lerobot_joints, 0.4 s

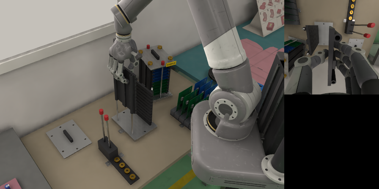R joints 31 24 -11 111 -5 53 -108, 447 -310 1105, 2 4 -100, 69 73 4, 11, tips 0 -19 175, 30 8 178, 0 15 177, -30 8 177. Torso joints 909. Base. Camera 265 623 1826, 8 -75 -66, -99 -12 1
{"j1.pos": 31.1, "j2.pos": 24.3, "j3.pos": -10.6, "j4.pos": 111.3, "j5.pos": -4.6, "j6.pos": 53.5, "j7.pos": -108.3, "grip.pos": 7, "thumb_x.pos": 0.0, "thumb_y.pos": -18.9, "thumb_z.pos": 174.9, "index_x.pos": 30.3, "index_y.pos": 7.8, "index_z.pos": 177.8, "middle_x.pos": 0.0, "middle_y.pos": 15.0, "middle_z.pos": 177.4, "ring_x.pos": -30.3, "ring_y.pos": 8.0, "ring_z.pos": 177.5, "t1.pos": 909.2, "forward.pos": 0.0, "left.pos": 0.0, "turn_left.pos": 0.0}

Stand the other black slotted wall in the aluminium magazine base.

{"j1.pos": 33.5, "j2.pos": 33.9, "j3.pos": -7.9, "j4.pos": 112.9, "j5.pos": 2.0, "j6.pos": 39.9, "j7.pos": -107.3, "grip.pos": 0, "thumb_x.pos": 0.0, "thumb_y.pos": 0.6, "thumb_z.pos": 165.9, "index_x.pos": 30.3, "index_y.pos": -0.8, "index_z.pos": 173.9, "middle_x.pos": 0.0, "middle_y.pos": -1.8, "middle_z.pos": 169.5, "ring_x.pos": -30.3, "ring_y.pos": 0.2, "ring_z.pos": 174.2, "t1.pos": 909.2, "forward.pos": 0.0, "left.pos": 0.0, "turn_left.pos": 0.0}
